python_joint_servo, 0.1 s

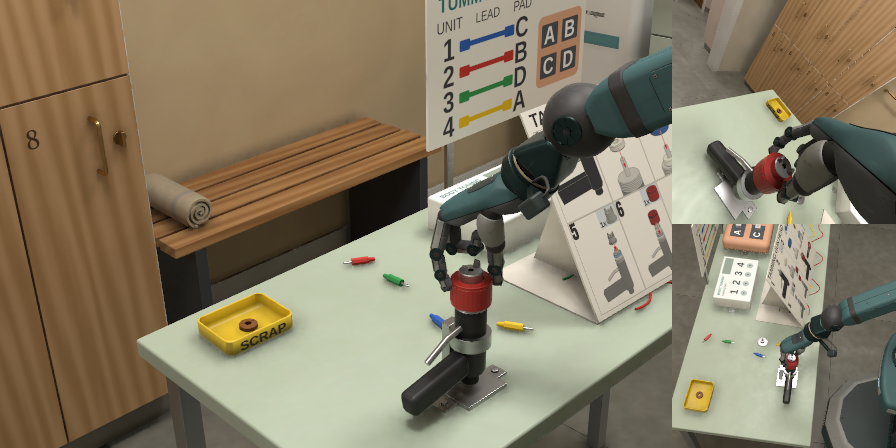R joints -20 -5 126 22 0, 473 164 157, 0 0 -100, 94 33 0, 15, tips -5 25 125, 36 67 125, 6 44 68. Torso joints 488. Camera -244 815 704, 75 -49 -44, -57 -82 -5
arm.servo_j([-0.343, -0.091, 2.196, 0.390, 0.003])
arm.gripper.move(0.015)
arm.move_thumb(-0.005, 0.025, 0.125)
arm.move_index(0.036, 0.067, 0.125)
arm.move_middle(0.006, 0.044, 0.068)
torso.move(0.488)

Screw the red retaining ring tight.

arm.gripper.move(0.000)
arm.move_thumb(0.004, 0.034, 0.125)
arm.move_index(0.030, 0.057, 0.123)
arm.move_middle(0.006, 0.044, 0.069)
